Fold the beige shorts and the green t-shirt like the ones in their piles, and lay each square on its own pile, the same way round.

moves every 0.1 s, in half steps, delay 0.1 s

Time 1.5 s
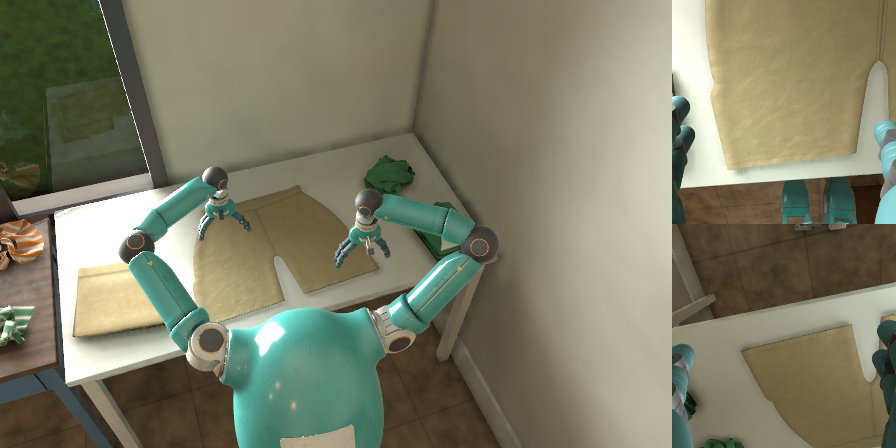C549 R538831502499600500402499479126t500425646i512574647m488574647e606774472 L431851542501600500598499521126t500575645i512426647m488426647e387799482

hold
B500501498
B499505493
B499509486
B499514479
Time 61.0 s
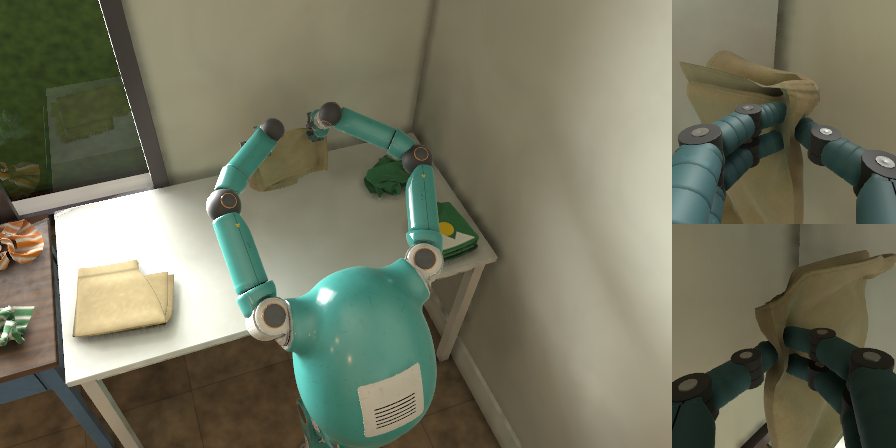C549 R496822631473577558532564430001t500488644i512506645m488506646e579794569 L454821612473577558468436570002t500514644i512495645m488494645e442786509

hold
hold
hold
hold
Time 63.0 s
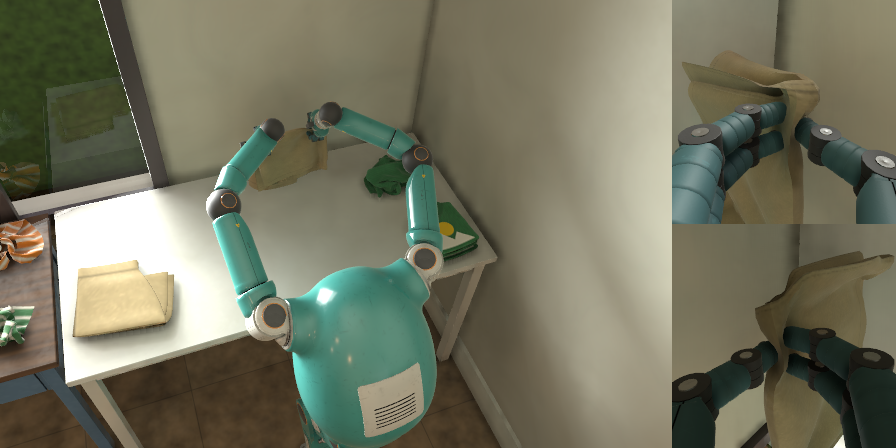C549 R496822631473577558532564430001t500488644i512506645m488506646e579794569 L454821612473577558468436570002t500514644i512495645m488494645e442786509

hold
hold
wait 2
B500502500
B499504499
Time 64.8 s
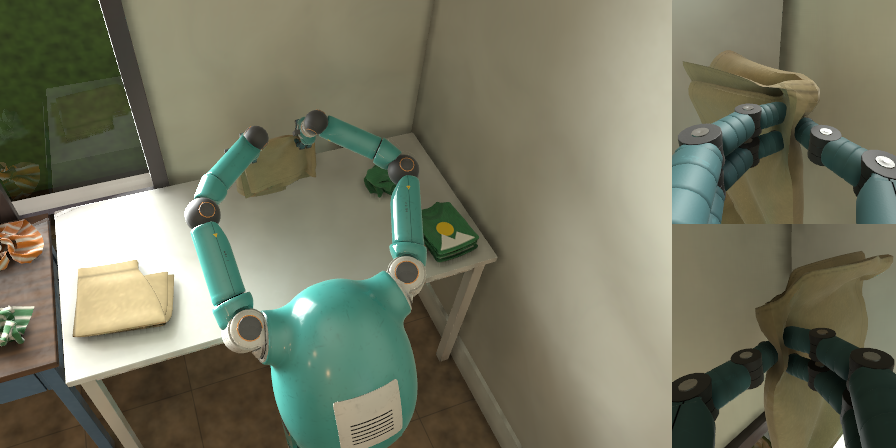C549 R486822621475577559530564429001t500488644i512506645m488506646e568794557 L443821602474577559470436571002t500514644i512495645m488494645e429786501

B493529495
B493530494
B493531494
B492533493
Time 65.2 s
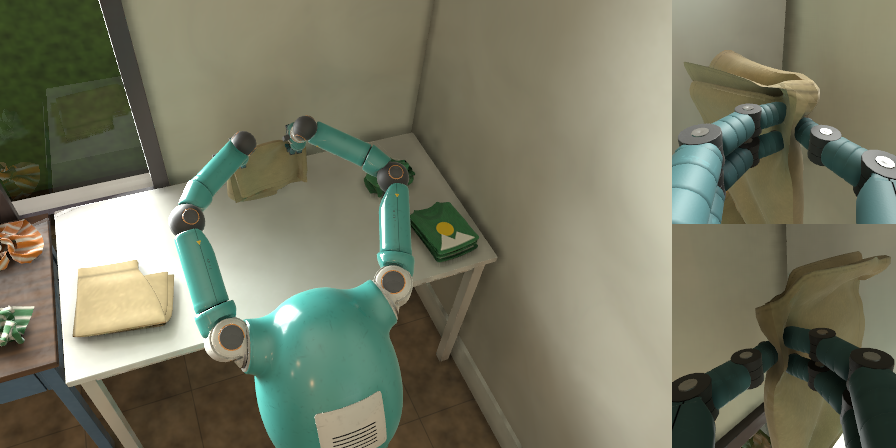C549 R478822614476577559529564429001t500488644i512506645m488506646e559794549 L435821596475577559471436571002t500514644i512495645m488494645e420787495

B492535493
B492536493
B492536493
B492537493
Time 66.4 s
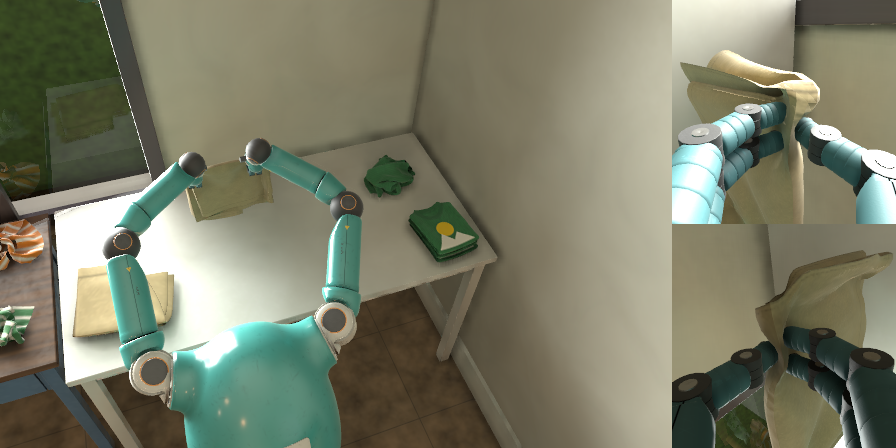C549 R448822588480577561524564427001t500489644i512506645m488506646e525794518 L404821573479577561476436573002t500514644i512495645m488494645e382787473

B490541492
B491541492
B491540493
B491540493
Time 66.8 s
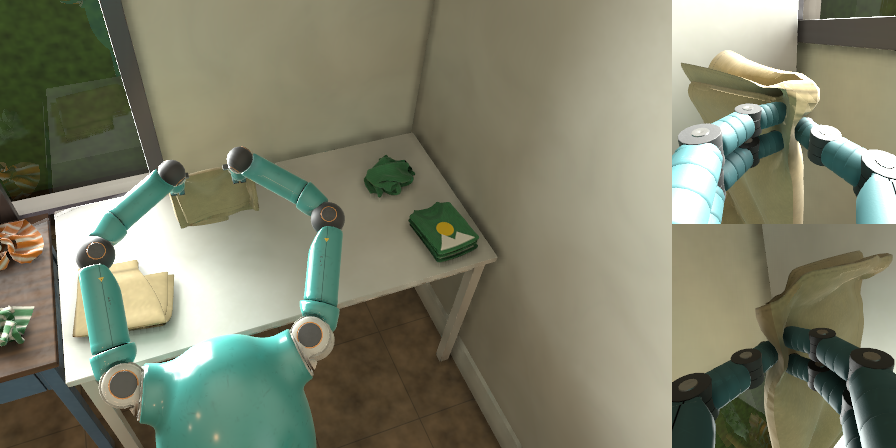C549 R437822579481577561523564427001t500489644i512506645m488506646e512794507 L392821565481577561478436573002t500514644i512495645m488494645e368786466

B491539492
B492538492
B492537493
B492537493
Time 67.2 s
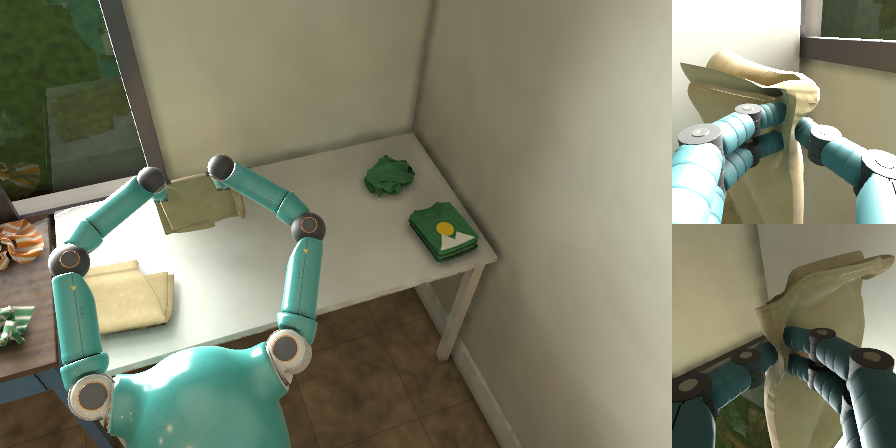C549 R426822571483577562521564426001t500489644i512506645m488506646e499794497 L381821558482577562479436574002t500514644i512495645m488494645e354787459

B491536493
B492535493
B492534494
B493532494
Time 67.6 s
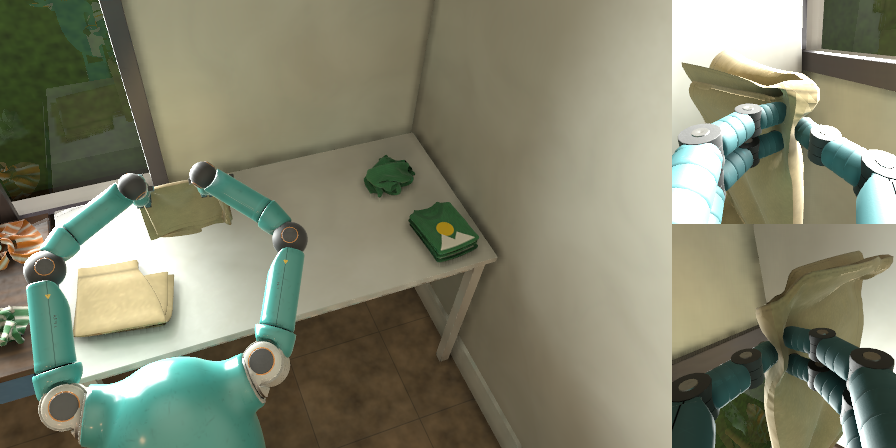C549 R415822563484577562519564426001t500489644i512506645m488506646e487794488 L370821552484577562481436574002t500514644i512495645m488494645e342787454

B493531494
B493530494
B493528495
B494526495
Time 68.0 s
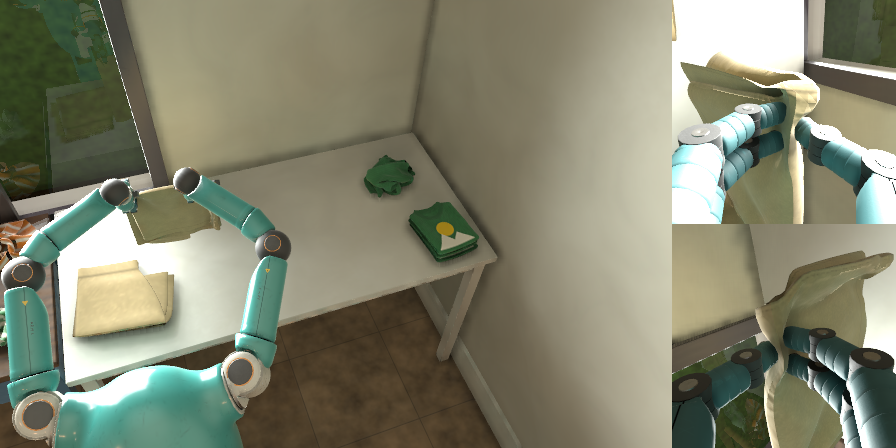C549 R406822557485577562518564425001t500489644i512506645m488506646e477794481 L361821547485577562482436575002t500514644i512495645m488494645e331787449

B495524495
B495523495
B495521496
B496519497
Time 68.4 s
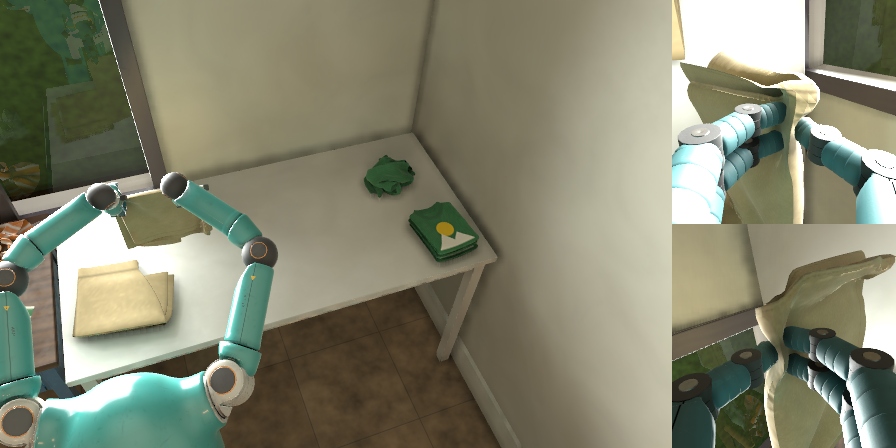C549 R400822553486577563517564425001t500489644i512506645m488506646e469794475 L354821543486577563483436575002t500514644i512495645m488494645e322787445

B496517497
B496515497
B497513497
B498511498
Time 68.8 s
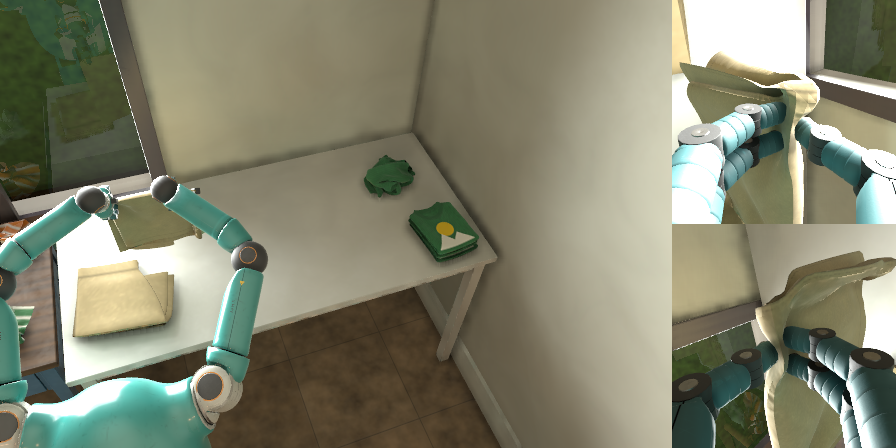C549 R395822550486577563516564425001t500489644i512506645m488506646e463794471 L349821540486577563484436575002t500514644i512495645m488494645e316787442

B498509498
B498506499
B499504499
hold
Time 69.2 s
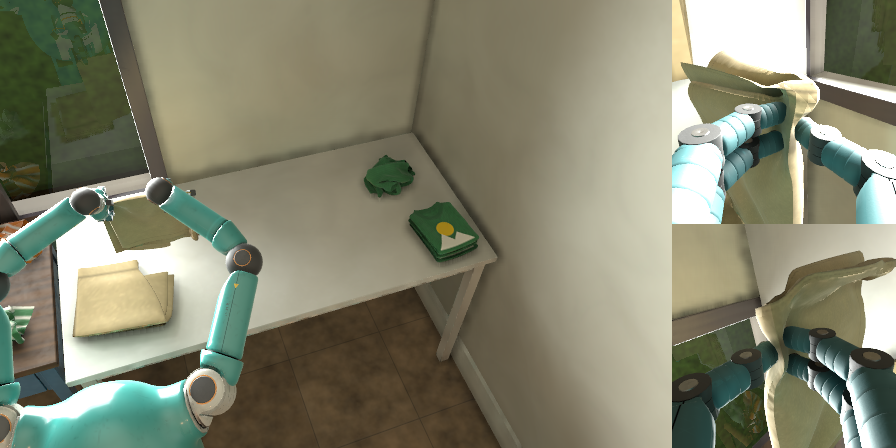C549 R392822548487577563516564425001t500489644i512506645m488506646e459794469 L347821539487577563484436575002t500514644i512495645m488494645e312787441

hold
hold
hold
hold
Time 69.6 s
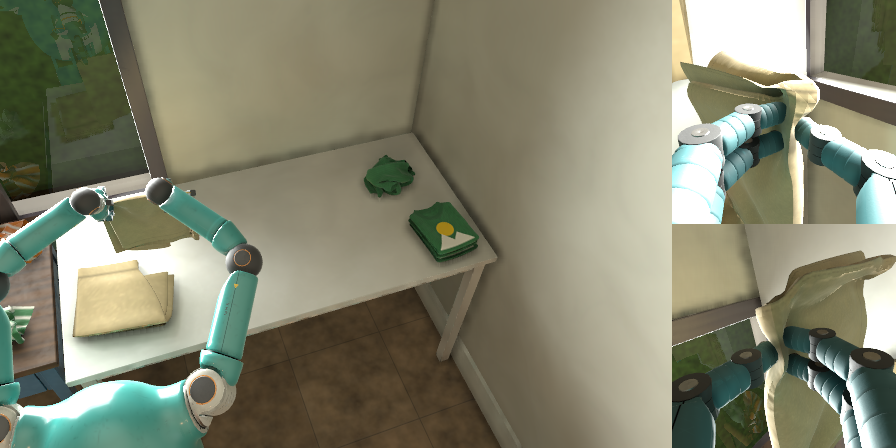C549 R392822548487577563516564425001t500489644i512506645m488506646e459794469 L347821539487577563484436575002t500514644i512495645m488494645e312787441

hold
hold
hold
hold
hold
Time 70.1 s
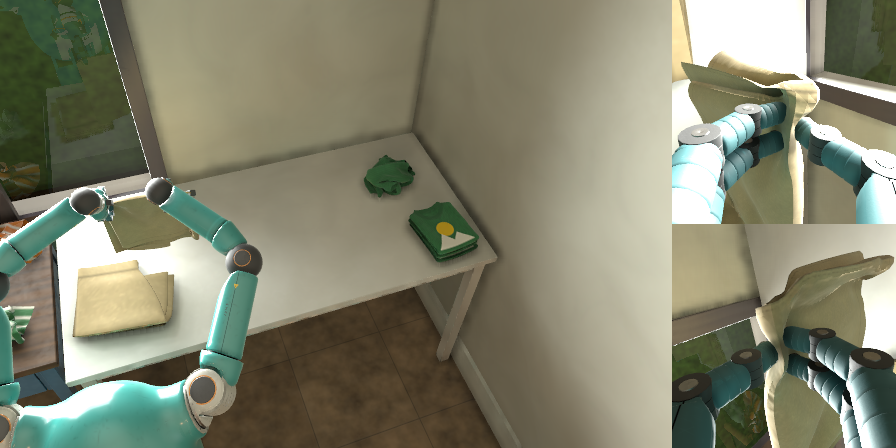C549 R392822548487577563516564425001t500489644i512506645m488506646e459794469 L347821539487577563484436575002t500514644i512495645m488494645e312787441

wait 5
R492500499 L492500499
R486500500 L486500498
R482498499 L480500499
R482498499 L480498499
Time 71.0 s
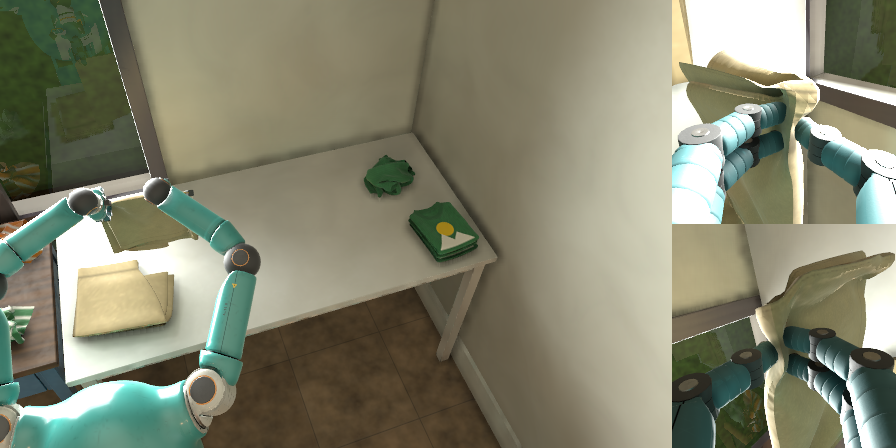C549 R390822548487577563516564425001t500489644i512506645m488506646e458794469 L345821538487577563484436575002t500514644i512495645m488494645e311786441

R480500499 L482498499
R480500499 L480500497
R478500499 L478500497
R476500498 L478500499
